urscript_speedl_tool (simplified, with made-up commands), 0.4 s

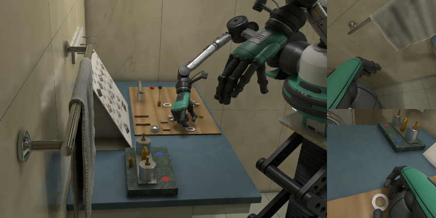R 145 640 1337, 39 90 -21, -48 1 -88, 30, tips 16 16 107, 16 78 108, 6 43 75, -10 40 66, -22 39 60. L 183 267 734, 0 100 0, 89 0 45, 96, tips 15 12 123, 21 -106 124, 4 -106 125, -13 -107 122, -28 -104 102. Base. Camera 669, 2 39 92, 100 -5 0

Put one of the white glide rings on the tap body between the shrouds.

right: speedl(in_tool([-0.023, 0.001, 0.049, 0.00, 0.00, 0.00]), a=5)
right: rq_move(175)
right: set_thumb([0.000, 0.000, 0.000])
right: set_index([0.000, 0.000, 0.000])
right: set_middle([0.000, 0.000, 0.000])
right: set_ring([0.000, 0.000, 0.000])
right: set_little([0.000, 0.000, 0.000])
left: speedl(in_tool([0.000, 0.000, 0.000, 0.00, 0.00, 0.00]), a=5)
left: rq_move(0)
left: set_thumb([0.000, 0.000, 0.000])
left: set_index([0.000, 0.000, 0.000])
left: set_middle([0.000, 0.000, 0.000])
left: set_ring([0.000, 0.000, 0.000])
left: set_little([0.000, 0.000, 0.000])
set_base([0.000, 0.000, 0.000])
